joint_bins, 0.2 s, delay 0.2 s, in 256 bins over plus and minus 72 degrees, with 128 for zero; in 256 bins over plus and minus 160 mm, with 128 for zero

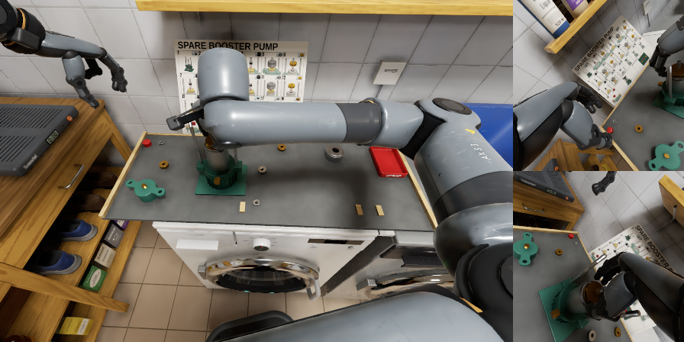R joints 67 47 -61 124 47 -87 67, 528 4 183, 2 -6 -100, 95 31 0, 49, tips 17 13 124, 26 78 125, 6 79 125, -13 41 58. L joints 101 84 -88 106 106 -52 8, 618 217 276, -1 0 -100, -82 58 1, 52, tips 17 -12 124, 27 -81 125, 6 -81 125, -13 -40 66. Torso joints 648. Base. Head -12 52. Camera 124 -16 546, 61 -13 -78, -21 -98 0

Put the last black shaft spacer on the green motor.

130 128 130 128 131 126 128 139 128 128 128 128 128 128 128 128 128 128 128 129 128 128 128 128 128 128 128 140 128 128 128 128 128 128 128 128 128 128 128 128 128 128 128 128 128 128
